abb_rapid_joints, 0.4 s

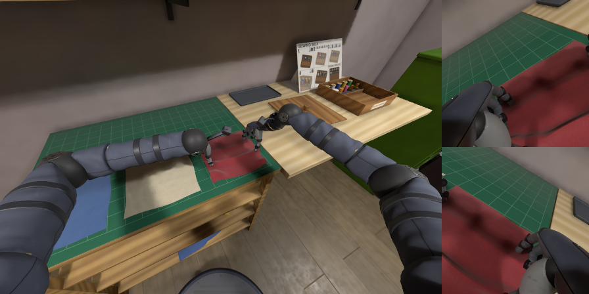R joints 66 36 -66 80 76 -58 12, 638 -128 822, -13 19 -97, 87 50 -2, 48, tips 15 4 125, 15 90 126, 7 44 74, -10 40 66, -22 39 60. L joints 72 30 -83 107 37 -85 100, 561 53 823, 5 -22 -97, -94 -33 2, 48, tips 15 -4 124, 15 -90 126, 7 -44 74, -10 -40 66, -21 -39 60. Torso joints 592. Base. Head 0 45. Camera 131 0 1306, 71 0 -71, 0 -100 0
T_ROB_R: MoveAbsJ [66.2,36.4,-65.9,79.9,75.7,-58.1,11.6], vmax, fine, tool0;
T_ROB_R: g_MoveTo 48.1;
T_ROB_R: Set_thumb [14.7,3.7,124.9];
T_ROB_R: Set_index [14.8,89.6,125.6];
T_ROB_R: Set_middle [6.6,43.9,73.9];
T_ROB_R: Set_ring [-9.8,40.4,65.8];
T_ROB_R: Set_little [-21.5,39.0,59.5];
T_ROB_L: MoveAbsJ [71.7,29.5,-82.6,106.9,37.4,-85.2,100.3], vmax, fine, tool0;
T_ROB_L: g_MoveTo 47.8;
T_ROB_L: Set_thumb [14.6,-4.1,124.4];
T_ROB_L: Set_index [14.9,-90.0,125.6];
T_ROB_L: Set_middle [6.6,-43.8,73.9];
T_ROB_L: Set_ring [-10.0,-40.3,65.8];
T_ROB_L: Set_little [-21.5,-38.9,59.6];
Set_torso [592.5];
Set_base [0.0,0.0,0.0];
Set_head [0.1,45.1];

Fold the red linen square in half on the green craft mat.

T_ROB_R: MoveAbsJ [65.4,36.5,-65.9,79.7,75.4,-57.3,11.2], vmax, fine, tool0;
T_ROB_R: g_MoveTo 48.6;
T_ROB_R: Set_thumb [14.8,3.2,124.9];
T_ROB_R: Set_index [14.9,89.2,125.6];
T_ROB_R: Set_middle [6.6,43.8,74.5];
T_ROB_R: Set_ring [-9.8,40.5,65.9];
T_ROB_R: Set_little [-21.3,39.0,59.5];
T_ROB_L: MoveAbsJ [71.7,29.6,-84.1,106.6,36.9,-84.0,101.2], vmax, fine, tool0;
T_ROB_L: g_MoveTo 48.3;
T_ROB_L: Set_thumb [14.7,-3.6,124.4];
T_ROB_L: Set_index [15.0,-90.2,125.6];
T_ROB_L: Set_ring [-10.1,-40.4,65.9];
T_ROB_L: Set_little [-21.2,-38.9,59.5];
Set_torso [590.8];
Set_head [0.2,45.1];
